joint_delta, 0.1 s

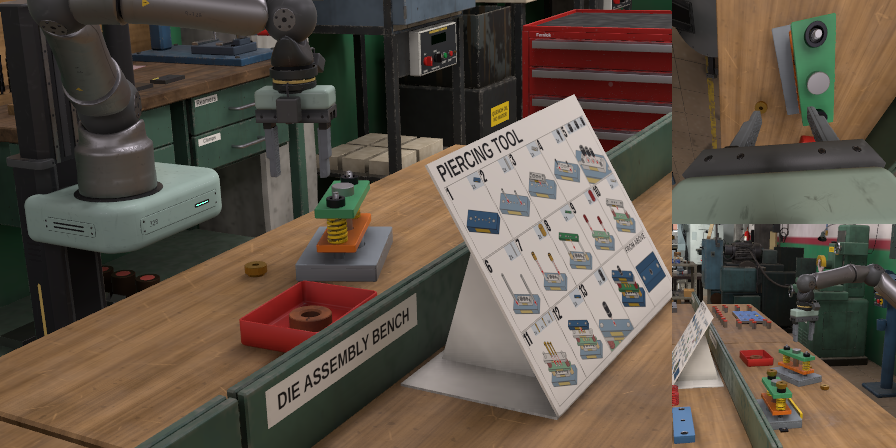R joints -118 -54 -101 90 -53 81 -86, 565 -153 154, 0 0 -100, 95 30 0, 66. Torso joints 519. Base. Camera 1495 -1476 552, -53 80 -29, 84 54 -5

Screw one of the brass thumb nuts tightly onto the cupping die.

R549499496542493472517498
